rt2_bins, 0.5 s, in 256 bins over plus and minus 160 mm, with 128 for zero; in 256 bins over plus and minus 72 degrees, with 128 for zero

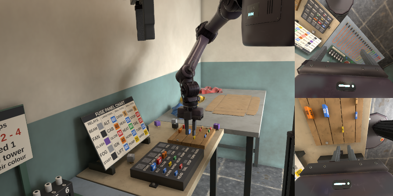R 243 -323 76, 0 -1 -100, -79 61 -1, 22. L 499 115 516, 0 0 -100, 0 100 0, 110. Base. Camera 578 645 498, -14 -96 -24, -99 16 -5

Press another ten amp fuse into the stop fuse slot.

0 67 48 119 128 128 128 204 128 128 128 128 128 128 0 128 128 128
